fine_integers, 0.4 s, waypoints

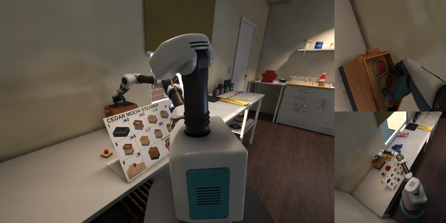R 478 -685 1066, -7 -32 -94, 98 -19 -1, 27, tips 15 17 124, 15 73 125, 7 45 63, -10 42 56, -22 41 51. Base. Camera 103 360 1399, 3 -94 -34, -100 -4 1
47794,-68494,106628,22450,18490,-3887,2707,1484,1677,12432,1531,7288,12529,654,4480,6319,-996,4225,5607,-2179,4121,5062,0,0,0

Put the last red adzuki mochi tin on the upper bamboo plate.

47742,-68542,105121,22445,18498,-3897,1178,1520,3003,12239,1612,6006,12241,655,4488,6319,-1043,4173,5676,-2142,4124,5050,-12,-4,-2
